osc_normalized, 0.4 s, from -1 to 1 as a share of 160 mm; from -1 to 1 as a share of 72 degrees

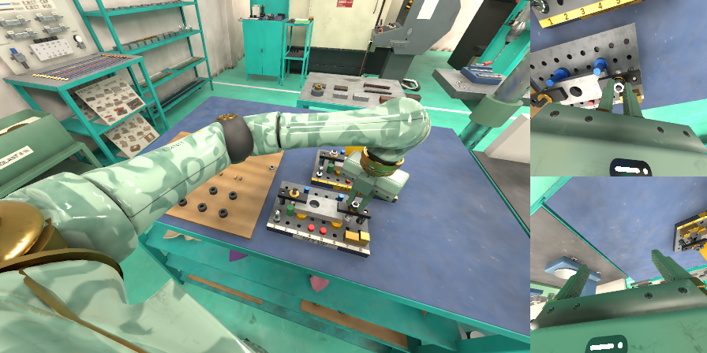R 533 -306 1059, 48 1 -87, 0 100 1, 110. L 511 10 950, 0 0 -100, -20 -98 0, 16. Base. Camera 156 43 1324, 59 38 -71, 54 -84 0

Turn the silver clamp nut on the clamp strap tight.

[0.000, 0.000, 0.000, 0.000, 0.000, 0.000, -1.00, 0.000, 0.000, 0.000, 0.004, 0.000, -0.675, 1.00, 0.000, 0.000, 0.000]
